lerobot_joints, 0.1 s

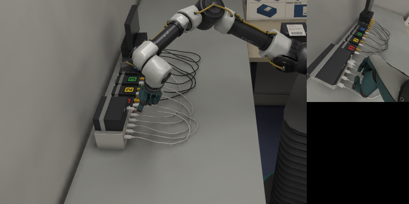R joints -10 126 73 -78 89 -23, 434 -592 981, 35 -24 -90, -90 -36 -26, 5, tips 17 32 106, 18 62 108, 7 44 74, -10 40 66, -22 39 59. Torso joints 193. Base. Camera 1288 -6 1815, -67 -41 -62, -47 88 -8
{"j1.pos": -10.1, "j2.pos": 126.3, "j3.pos": 73.0, "j4.pos": -77.6, "j5.pos": 89.3, "j6.pos": -23.5, "grip.pos": 6, "thumb_x.pos": 17.5, "thumb_y.pos": 32.4, "thumb_z.pos": 106.0, "index_x.pos": 17.8, "index_y.pos": 62.0, "index_z.pos": 108.2, "middle_x.pos": 6.5, "middle_y.pos": 43.6, "middle_z.pos": 74.3, "ring_x.pos": -9.6, "ring_y.pos": 40.2, "ring_z.pos": 65.7, "little_x.pos": -21.6, "little_y.pos": 39.2, "little_z.pos": 59.1, "t1.pos": 192.8, "forward.pos": 0.0, "left.pos": 0.0, "turn_left.pos": 0.0}

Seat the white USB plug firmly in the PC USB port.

{"j1.pos": -21.2, "j2.pos": 128.4, "j3.pos": 58.6, "j4.pos": -69.9, "j5.pos": 97.8, "j6.pos": -40.8, "grip.pos": 6, "thumb_x.pos": 17.5, "thumb_y.pos": 32.3, "thumb_z.pos": 106.0, "index_x.pos": 17.3, "index_y.pos": 62.2, "index_z.pos": 107.9, "middle_x.pos": 6.5, "middle_y.pos": 43.0, "middle_z.pos": 73.8, "ring_x.pos": -9.6, "ring_y.pos": 40.2, "ring_z.pos": 65.5, "little_x.pos": -21.0, "little_y.pos": 39.2, "little_z.pos": 59.0, "t1.pos": 192.8, "forward.pos": -0.1, "left.pos": 0.0, "turn_left.pos": 0.0}
